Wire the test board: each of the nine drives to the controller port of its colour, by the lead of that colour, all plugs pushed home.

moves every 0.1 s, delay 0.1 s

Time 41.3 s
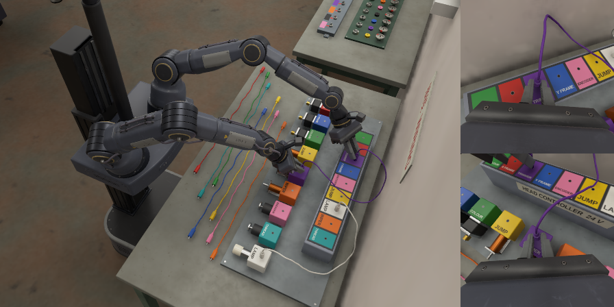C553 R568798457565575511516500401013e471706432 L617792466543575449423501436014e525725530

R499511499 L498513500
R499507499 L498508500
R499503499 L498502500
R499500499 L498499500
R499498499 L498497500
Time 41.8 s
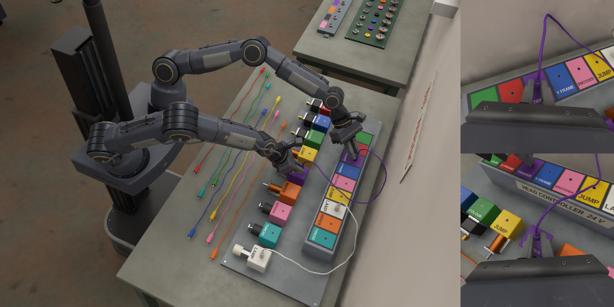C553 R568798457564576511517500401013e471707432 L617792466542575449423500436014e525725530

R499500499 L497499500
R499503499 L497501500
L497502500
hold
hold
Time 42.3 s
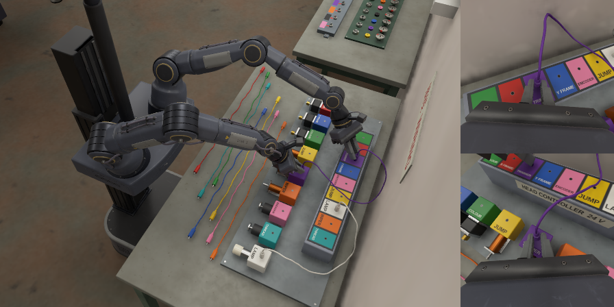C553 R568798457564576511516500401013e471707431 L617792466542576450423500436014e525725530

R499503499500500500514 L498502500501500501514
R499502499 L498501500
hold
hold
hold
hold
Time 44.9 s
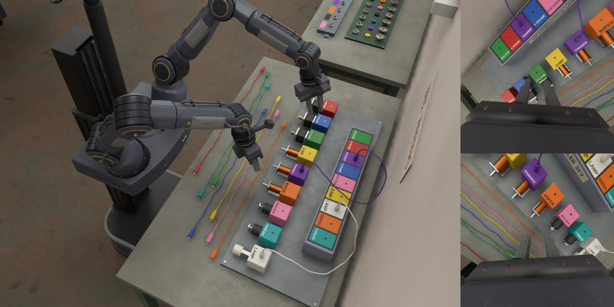C553 R523776444524597493545482412027e444687420 L579765498526596488408521468028e499688542

R460503487490493514500 L465503528517509502500
R460509487490493513500 L465511528517509502500
R460513487490493513500 L465518529517509502500
R459516487491493513500 L465523529517508502500
R458517487491493514500 L464525529516508502500
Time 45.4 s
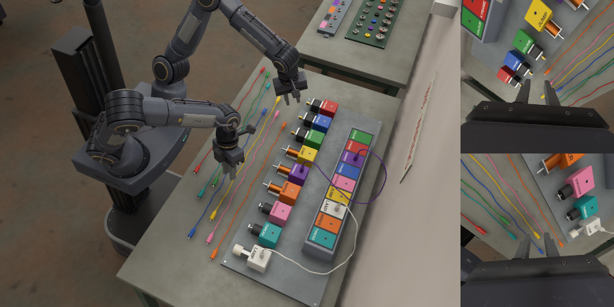C553 R502780436502597476561479424027e439684421 L559770513522596515403524492028e488681546

R459517486490493513500 L464524529516509502500
R459517487490493513500 L465524529516509502500
R459517487491493513500 L465524529516508502500
R461517487491493513500 L466523528516508502500
R464515488491493512500 L469521526515508502500
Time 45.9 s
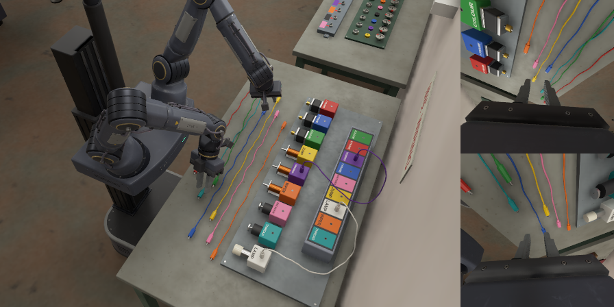C553 R482789429485590460574483435027e440684422 L542783527523590537403520512028e484679545

R470512490493494510500 L474518521512507501500
R477508493495496507500 L480513516509505501500
R485505495497498505500 L487507510506502501500
R493502498 L494503505503501500500
hold
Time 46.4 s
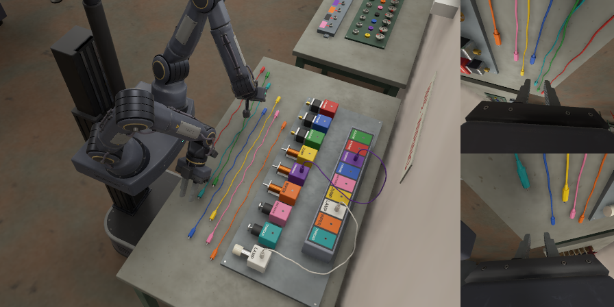C553 R467795424475581447582489444027e445686423 L530792538526581553404513527028e485680541

L499499500
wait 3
L500500500
R499500501
hold
hold
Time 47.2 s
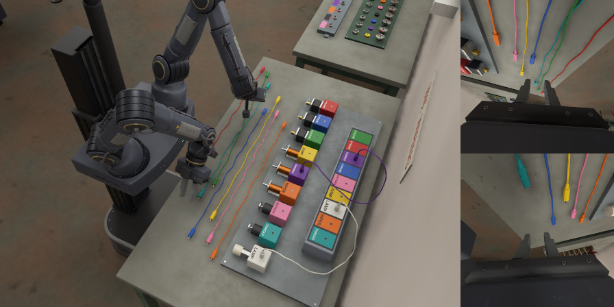C553 R467796424475581447582489444027e445686423 L530792538526581553405513527028e485680540

hold
B500503500
B500512500
R500500501499500500500 B501526500
R501499503 B501539500
B501549500
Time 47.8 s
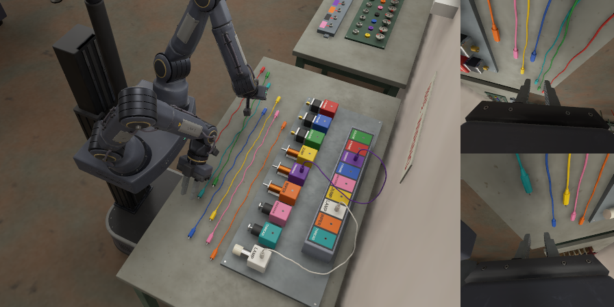C553 R469796428475581447582489444027e448686428 L532791542526581553405513527028e488680545

B501556500
B502560500
B502562500
B501561501
B501554501
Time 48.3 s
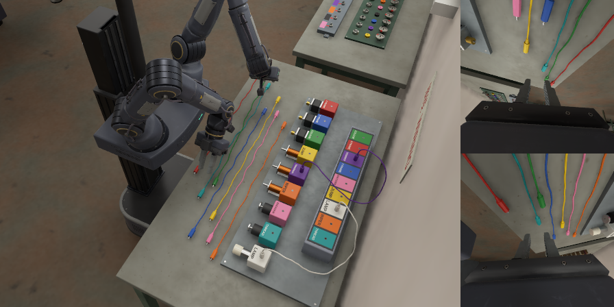C553 R483796456475581447582489444027e461686456 L546792569526581553405513527028e501680572

B501545500
B501537500
B500524500
hold
hold
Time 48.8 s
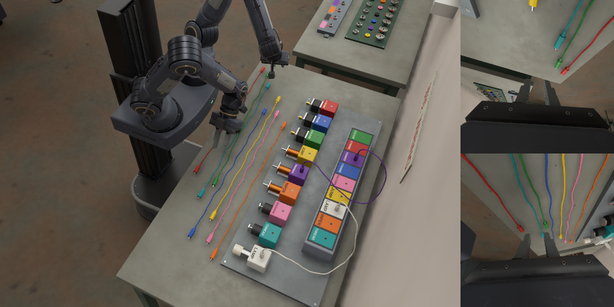C553 R494795477475581446582489445027e471686476 L556792591526581553405513527028e511680593

hold
hold
hold
hold
hold
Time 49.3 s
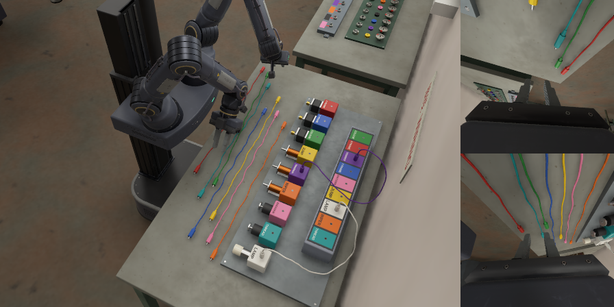C553 R494796477475581447582489445027e471686476 L556792591526581553405513527028e511680593

hold
R493502498499499502500 L494503505502501500500
R486505497497498504500 L488507510505503500500
R477508494495496507500 L480512517509505501500
R470511492493494509500 L475516522512506501500
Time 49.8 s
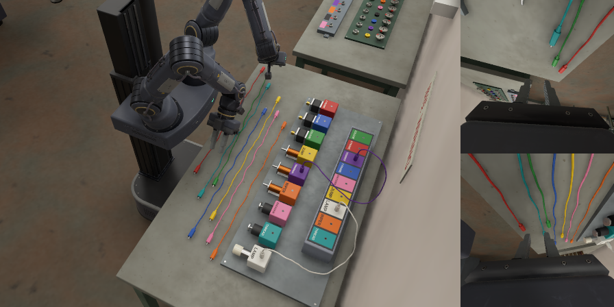C553 R490797475473578444584490447027e473687477 L552794593528578556405512530028e512680592

R468513491493494510500 L472519524513507501500
R469512491493494510500 L472518524513507501500
R475509493494495508500 L478514519510505501500
R482506496496497506500 L485509512507503501500
R491503498 L491504506
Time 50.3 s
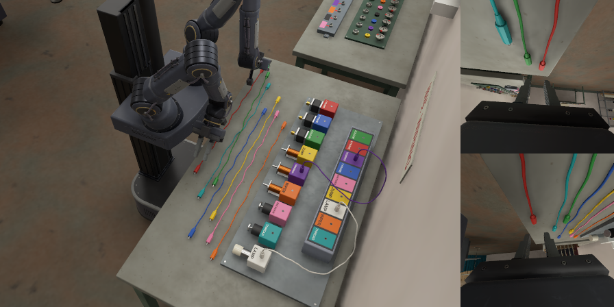C553 R475803471468566432590499456027e483693480 L539803604533565568409501542028e519687578

hold
R499500501500500500500 L499500501500500500500
R499499501
hold
R499500500500500500496 L499500500500500500496
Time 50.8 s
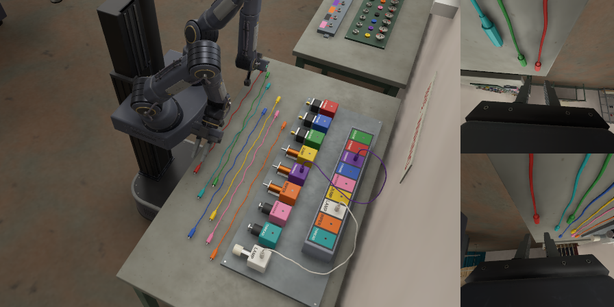C553 R474804470467564431590500457027e485694481 L538804606533564569410500543028e521689575

R499504499 L500503502
R498508497 L501507504
R497514495 L503514507
R496519494500499500500 L504519509
R497518494 L503519507
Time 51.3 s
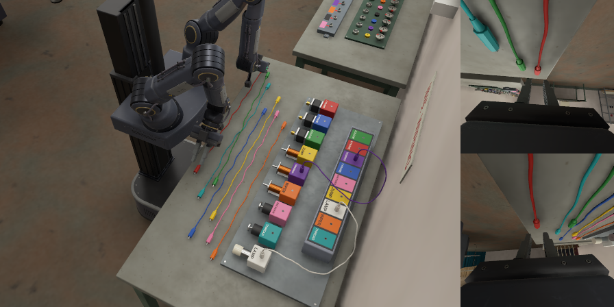C553 R473809469467564431590500457023e488697481 L539808608533564569410500543024e524692572

R498515497 L501515504
R498511499 L500510502
R499506500 L500506501
R499502500
hold
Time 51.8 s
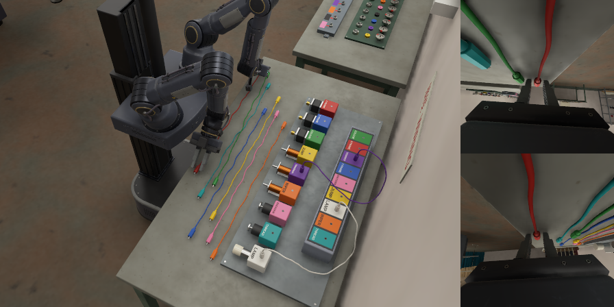C553 R473815467467564431591500458023e494704481 L540815609533564569410500543024e531700568

R499500500500500500476 L499499500500500500476
hold
L499500500
hold
hold
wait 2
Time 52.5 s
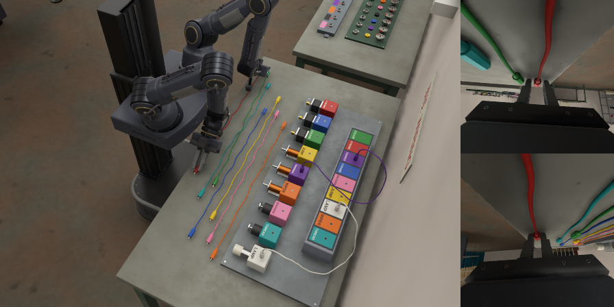C553 R473815467467564431591500458013e494704481 L540815609533564569410500543024e531700568

hold
hold
hold
R501494500501501498500 L500494499499499500500
R503487500501501497500 L502487498497498500500
R505477500502502496500 L504476496495498500500
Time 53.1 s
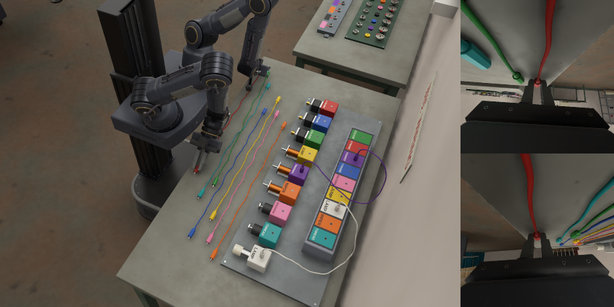C553 R473814467468565431590500457013e493703481 L540814609532565569409500542013e530699569

R508467500503504494500 L506467493493497500500
R511458499505505492500 L507458491492496499500
R513453498505505492500 L509453490491495499500
R515453498505506491500 L510453489490495500500
R519456498506506490500 L512456489489495500500
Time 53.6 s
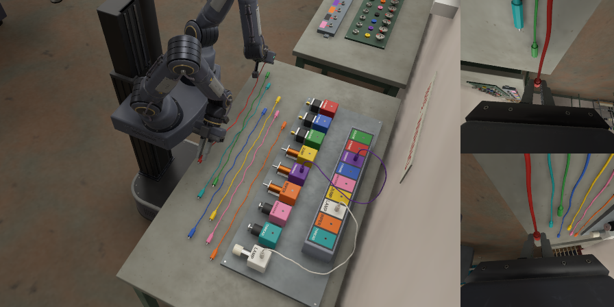C553 R478795467471573438587493451013e468684476 L544795605529573562407506536013e511680592

R526462497506507490500 L516462489488495500500
R532469496507508489500 L520469488487494500500
R539479496507508488500 L524478487486493499500
R544484495507508486500 L527484486485493499500
R548486494508509485500 L529486486484493499500
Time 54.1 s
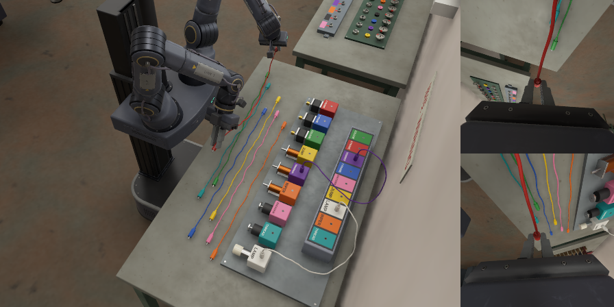C553 R494777466480585452577484438013e448678474 L554777599523586545404514523013e496675611

R547487495509508486500 L527487486484493499500
R547487495508508486500 L527486486484493499500
R547486495508509485500 L528486486484493500500
R548486495508509485500 L528486486484493500500
R549485494508509485500 L528485485484492499500
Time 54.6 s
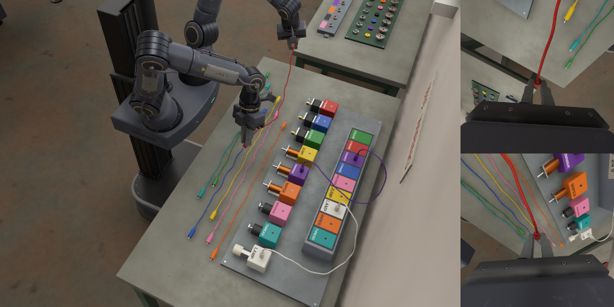C553 R520769463497595469560477423013e452680472 L570770591519596520402519504013e498676611

R549485494508508486500 L529485485483492499500
R549485495509508486500 L529485485483493499500
R548487496508508486500 L527487485484493499500
R549488498508509486500 L525489482485493499500
R550492503507508486500e524515494 L521494478486493499500
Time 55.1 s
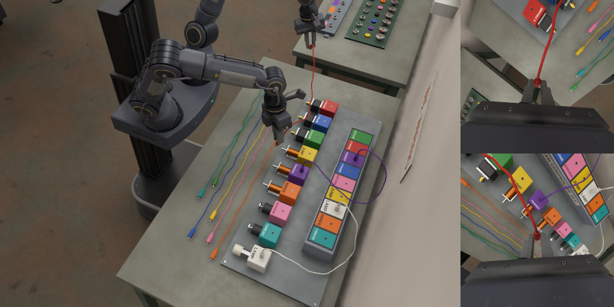C553 R547762461517597484540478411013e461684469 L586762583520598493403519485013e504678610

R551496507507507488500 L517499474487494500500
R550500511506506489500 L512504470488495500500
R552503516506506490500 L510508467488495499500
R552504517505506490500 L508510466489495499500
R552504517505506490500 L508510466489495500500
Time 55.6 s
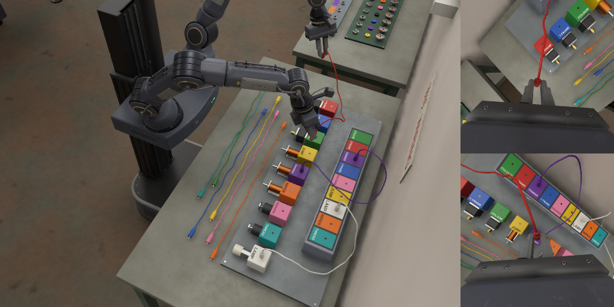C553 R573760465534594492525483405013e477694469 L595762570522594475405515471013e512681607

R552504517505506490500 L508509466489495500500
R552504517505505490500 L508509466489495499500
R551504517505505490500 L508510467490495499500
R548506515505506490500 L508511469490495500500
R542510513505505491500 L508514473490496500500
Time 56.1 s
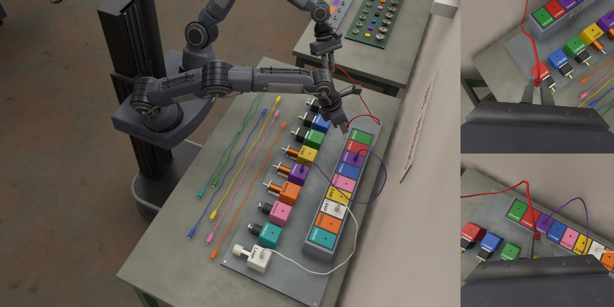C553 R605763475551586497510491401013e496709477 L601769550527586457409508459013e519685603

R534516509504504492500 L507519478491496499500
R522523505503503493500 L505525485493497499500
R512528501503503494500 L504529491495498500500
R506528498502503496500 L504527496496498500500
R503526498502502497500 L503525497496498499500
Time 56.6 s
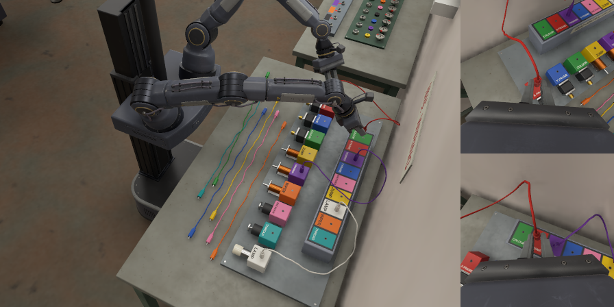C553 R621774479562579499502498400013e506724482 L606781540530579447412501452013e529692602

R501519499 L501518498
R500511499501501499500 L500511499499499500500
R499504500 L499504500
R498500500500500499500
hold
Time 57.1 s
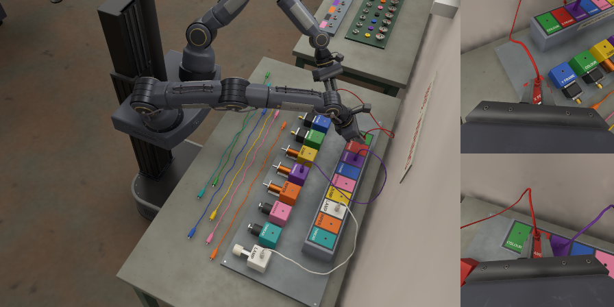C553 R623783479564577500499500400013e507728481 L607790539532577445413500450013e534697603

hold
hold
hold
R498499500
hold
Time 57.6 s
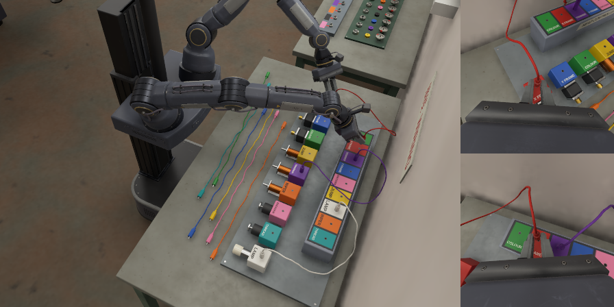C553 R623783479564577500499500400013e507727480 L607790539532577445413500450013e534697603

hold
hold
R498506499 L499506499499501500500
R498512498 L499512499
R498514498 L499513499
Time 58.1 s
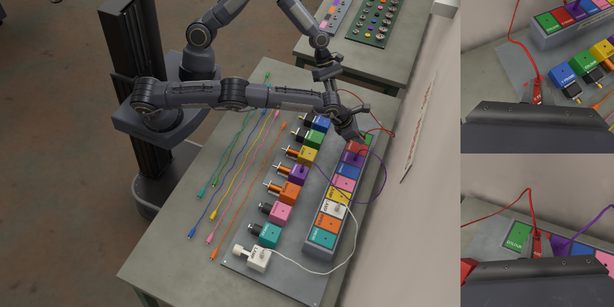C553 R622784479564577500499500400013e507727480 L607791539531577444413500451013e535698604

R498510499 L498510500500500499500
R498508500 L498508500
R498507500 L499506500
R498507500 L499507500
R498510499 L499510500
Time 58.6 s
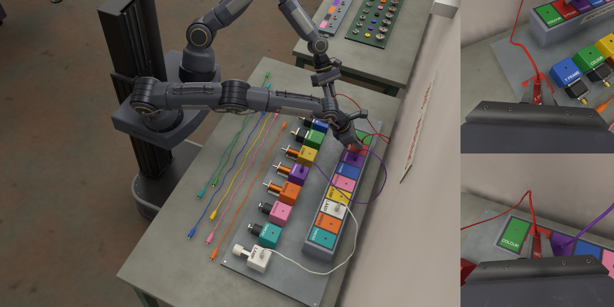C553 R622790479564576500499500400013e507729480 L607797539532576444413500451013e538702605

R498513499 L499510500
R498515499 L499510500
R498517499 L499509500
R499518499 L499510500
hold
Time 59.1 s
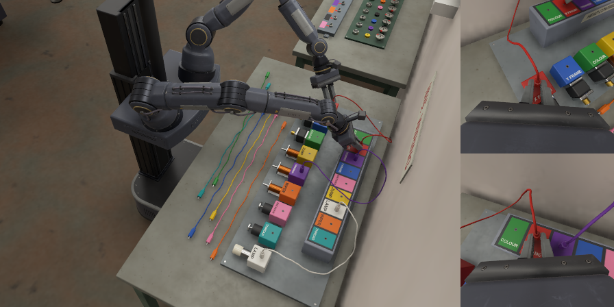C553 R622791479566575500499500400013e507730479 L607799539533575443413500451013e539704606

R498513499
R498508499 L499506500
R498502499 L498502500
R498499499 L498499500e498495491
R498497500 L498497500
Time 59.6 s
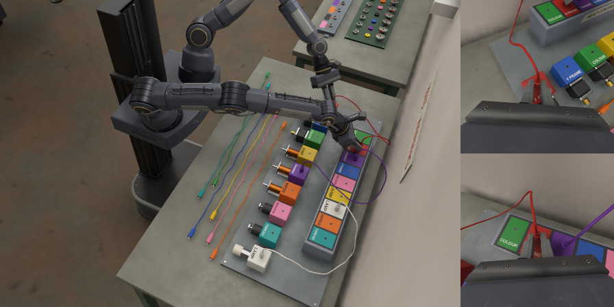C553 R623792479565576500500500400013e507731479 L607799539532575443413500451013e539704606

R498499499 L499499500
R498502499 L499502500
hold
hold
hold
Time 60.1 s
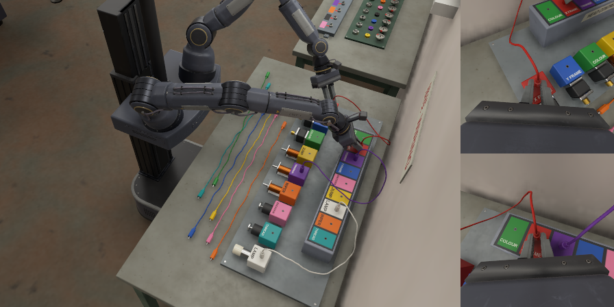C553 R623792479565576500500500400013e508730479 L607799539532576443413500451013e539703605

R498502499500500501515 L499502500501500501515
R498501499 L499501500
L498501500500500500500
hold
R498498501
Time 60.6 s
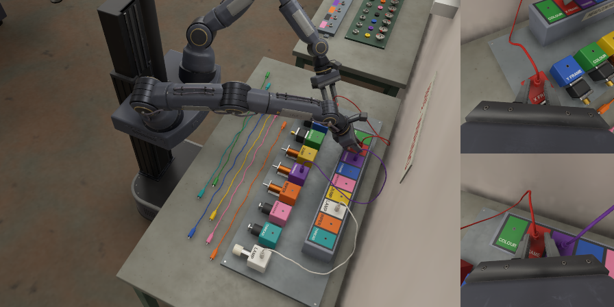C553 R622792478564577500500500400028e508731479 L607799538531576444413500451028e539703604

hold
hold
hold
R497495500 L499495501
R494490500 L497490504
R490481500 L494482507
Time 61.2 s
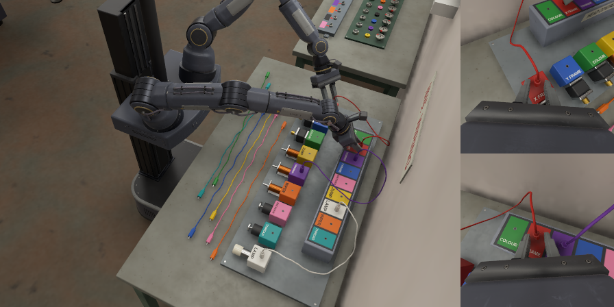C553 R622791478564577500500500400028e507730479 L607798539532576444413500451028e538702605

R486475500 L493475510
R481470500499499501500 L491471513502501500500
R477470499498498503497 L489471514503501500497
R473474498496497505500 L486476514506502500500
R469480497495495508500e484479493 L484482515510504501500
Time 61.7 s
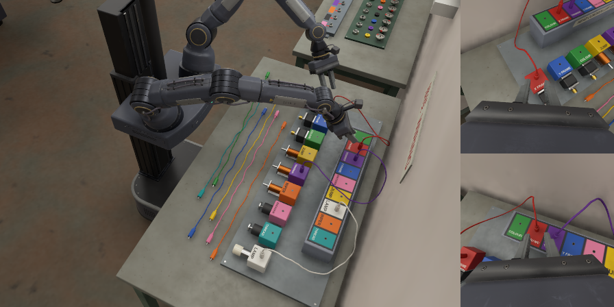C553 R613777478562578499502498400028e500716477 L602784546531578446412502452028e529693607

R464485497493493511500 L481488515513506501500
R460488495492491513500 L480492516515506501500
R459489495491491513500 L480494516515506501500
R459490494491491513500 L480494516515506501500
R460490495492491514500 L480494516516506501500
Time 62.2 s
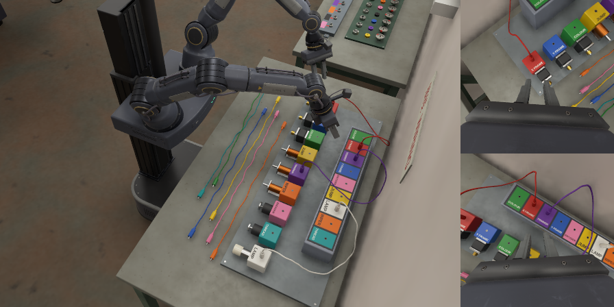C553 R595770476547588495516486402025e490703474 L594779553525589462408509462025e519684603

R460490495492491514500 L481494516516506501500
R459489495491491514500 L480493517516507501500
R459489495491491513500 L480494518516507502500
R460493495491491513500 L481496517515506501500
R459499494491491514500 L480499517515506501500
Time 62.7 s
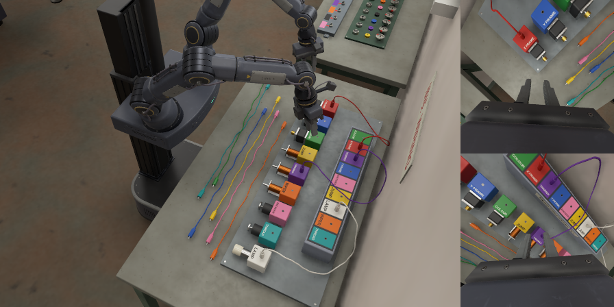C553 R572764472524596485539476411025e482694474 L582776563519598489404516479025e511680600

R459506494491491513500 L480505517515506501500
R458513494491491513500 L480510518516506501500
R457519494491491514500 L479513518516506501500
R457523493491491514500 L479516518516506501500
R457524493491491513500 L479517518516507501500
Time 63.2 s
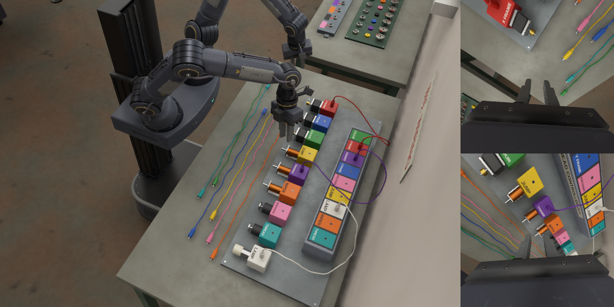C553 R550771468504595470560474424025e474689475 L571781572517597516402518495025e507678597

R457524493492491513500 L480517518515507501500
R457523494492491513500 L480516518515506501500
R457523494491491514500e500501500 L479516518516506501500
R458523494491491514500 L479516518516506501500e501504474
R458524494491491513500 L480516518515506501500e502505471
